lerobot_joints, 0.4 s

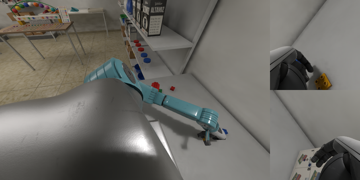R joints 91 77 -81 125 -111 61 -145, 469 -300 237, 0 0 -100, 96 29 0, 51, tips 15 14 124, 21 80 125, 4 79 125. L joints 38 28 -49 99 23 -65 30, 519 121 20, 0 0 -100, -94 35 0, 27, tips 17 -18 106, 16 -76 107, 6 -44 74. Torso joints 291. Base. Head 78 49. Camera 91 76 583, 14 65 -75, 98 -21 0
{"right_j1.pos": 90.6, "right_j2.pos": 77.5, "right_j3.pos": -81.2, "right_j4.pos": 124.6, "right_j5.pos": -110.8, "right_j6.pos": 60.7, "right_j7.pos": -144.8, "right_grip.pos": 53, "right_thumb_x.pos": 14.7, "right_thumb_y.pos": 13.8, "right_thumb_z.pos": 124.5, "right_index_x.pos": 20.9, "right_index_y.pos": 79.7, "right_index_z.pos": 125.3, "right_middle_x.pos": 4.2, "right_middle_y.pos": 79.1, "right_middle_z.pos": 125.3, "left_j1.pos": 37.9, "left_j2.pos": 28.2, "left_j3.pos": -49.0, "left_j4.pos": 98.8, "left_j5.pos": 23.0, "left_j6.pos": -64.8, "left_j7.pos": 30.0, "left_grip.pos": 28, "left_thumb_x.pos": 16.6, "left_thumb_y.pos": -18.0, "left_thumb_z.pos": 106.2, "left_index_x.pos": 16.2, "left_index_y.pos": -75.8, "left_index_z.pos": 107.4, "left_middle_x.pos": 5.7, "left_middle_y.pos": -43.7, "left_middle_z.pos": 74.3, "t1.pos": 290.7, "forward.pos": 0.0, "left.pos": 0.0, "turn_left.pos": 0.0, "pan.pos": 77.9, "tilt.pos": 48.6}

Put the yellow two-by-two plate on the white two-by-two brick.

{"right_j1.pos": 90.6, "right_j2.pos": 77.5, "right_j3.pos": -81.2, "right_j4.pos": 124.6, "right_j5.pos": -110.8, "right_j6.pos": 60.7, "right_j7.pos": -144.8, "right_grip.pos": 53, "right_thumb_x.pos": 14.6, "right_thumb_y.pos": 13.0, "right_thumb_z.pos": 124.0, "right_index_x.pos": 20.9, "right_index_y.pos": 80.2, "right_index_z.pos": 125.4, "right_middle_x.pos": 4.2, "right_middle_y.pos": 79.3, "right_middle_z.pos": 125.3, "left_j1.pos": 36.7, "left_j2.pos": 27.3, "left_j3.pos": -49.7, "left_j4.pos": 95.8, "left_j5.pos": 21.3, "left_j6.pos": -61.9, "left_j7.pos": 29.7, "left_grip.pos": 28, "left_thumb_x.pos": 15.9, "left_thumb_y.pos": -18.0, "left_thumb_z.pos": 106.8, "left_index_x.pos": 16.2, "left_index_y.pos": -75.6, "left_index_z.pos": 107.3, "left_middle_x.pos": 5.7, "left_middle_y.pos": -42.9, "left_middle_z.pos": 74.5, "t1.pos": 290.7, "forward.pos": 0.0, "left.pos": 0.1, "turn_left.pos": 0.0, "pan.pos": 77.9, "tilt.pos": 48.6}
